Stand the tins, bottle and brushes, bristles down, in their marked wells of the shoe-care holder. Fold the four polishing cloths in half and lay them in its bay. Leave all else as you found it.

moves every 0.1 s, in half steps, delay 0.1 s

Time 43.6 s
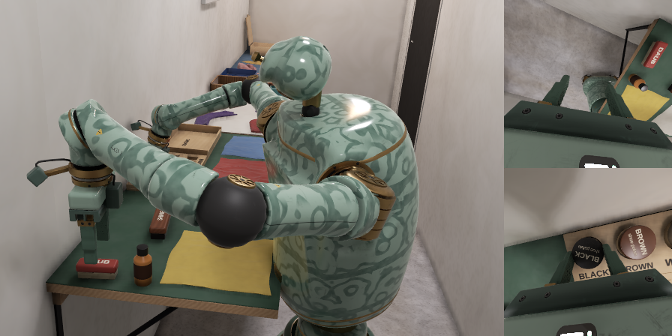C521 R427661624466594504511500599071e512589641 L444615438500600500499500600067e502573395

hold
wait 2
R503486500
R503472500
R504456501
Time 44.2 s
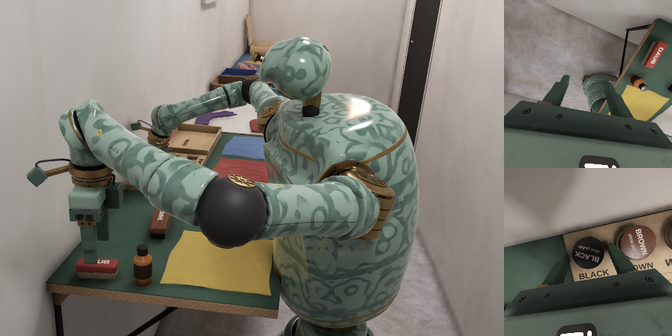C521 R427659624466594504511500599071e513588642 L444615438500600500499500600067e502573395

R504446498
R508438486502498501500
R509438470
R515454440500494500500
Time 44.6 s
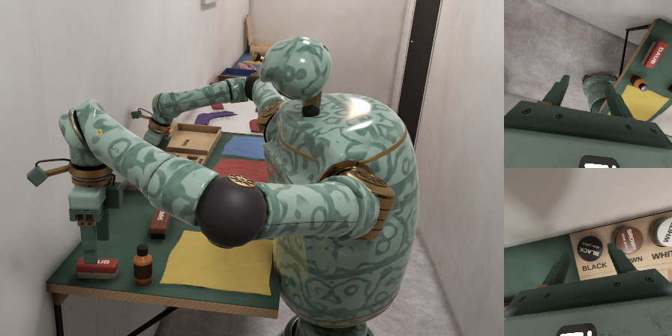C521 R428648622465594504510499599071e515585642 L444615438500600500499500600067e502573395

R519472413498490499500
R522486398498488499500
R523494397500490500497
R523496397500490500500
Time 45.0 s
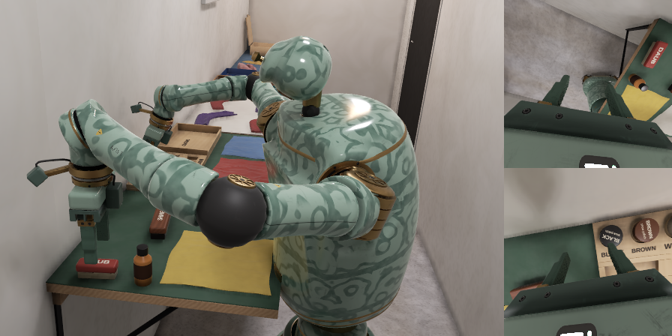C521 R432642604465594501504500600070e511587641 L444615438500600500499500600067e502573395

R522496398500488500500
R522494396500488500500
R520494397498490499500
R522496396498490499500e425544467
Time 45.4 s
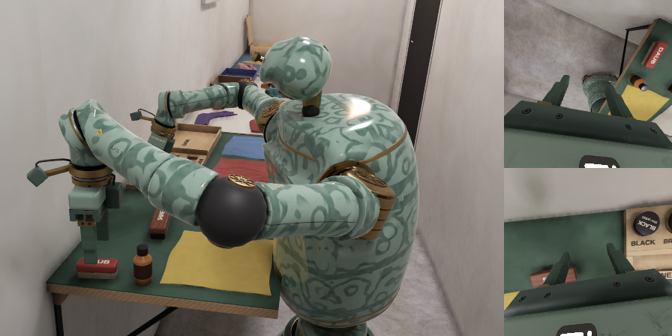C521 R437641582465594499496499600068e499596638 L444615438500600500499500600067e502573395

R522496396500488500500
R523494394500488500500
R523494397500490500500
R523494397500490500500
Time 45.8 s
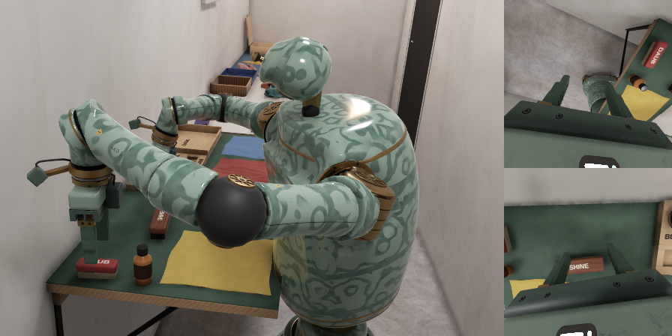C521 R441641560466594496488499599068e482604627 L444615438500600500499500600067e502573395

R523496397498488499497
R523496397498490499500
R523494397500490500500
R523494397500490500500
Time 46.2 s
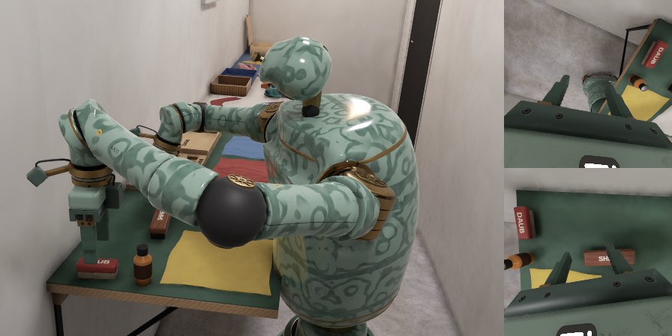C521 R446640538466594494480499598065e465605608 L444615438500600500499500600067e502573395

R522494398498488499500e445498401
R523494397498488499500e453498396
R522496396500490500500e459494394
R520496397500490500500e470492396
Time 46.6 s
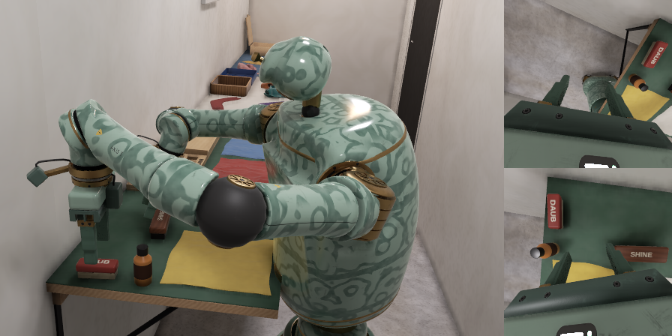C521 R450639516467594491473499596065e454604586 L444615438500600500499500600067e502573395

R517498405498490499500e480500406
R510504419
R501510435
R496508453
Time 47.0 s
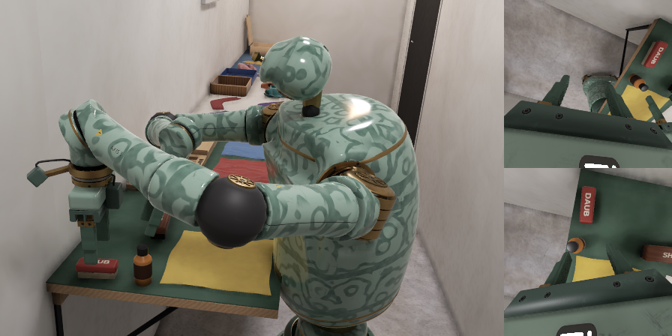C521 R453639497468594490468499595065e451603568 L444615438500600500499500600067e502573395

R497506469
R499504484
hold
hold
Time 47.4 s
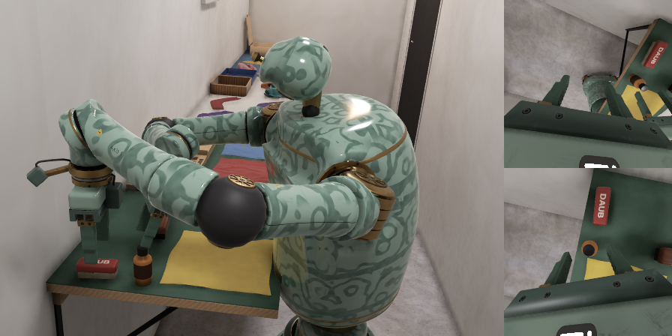C521 R452641491468594490468499595065e451604564 L444615438500600500499500600067e502573395

hold
hold
hold
R500498503
hold
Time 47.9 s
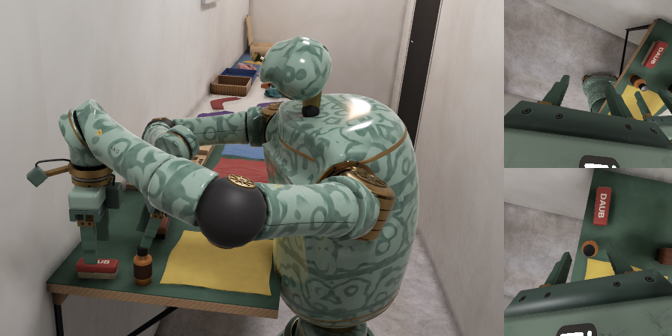C521 R452641491468594489468500595065e451605565 L444615438500600500499500600067e502573395

hold
hold
R500508500
R497516500
R497526500e506534502
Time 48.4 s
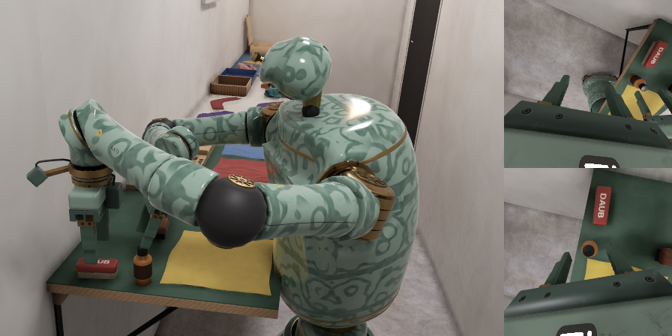C521 R452643491468594489468500595065e452606565 L444615438500600500499500600067e502573395

R496534499499500502500
R496542499
R494544501
R494542501
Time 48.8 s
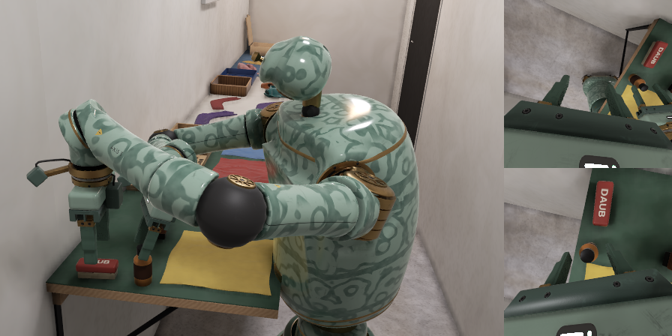C521 R451651491467594489468500595065e454615566 L444615438500600500499500600067e502573395

R494538501
R496528499
R498520499
R500510500
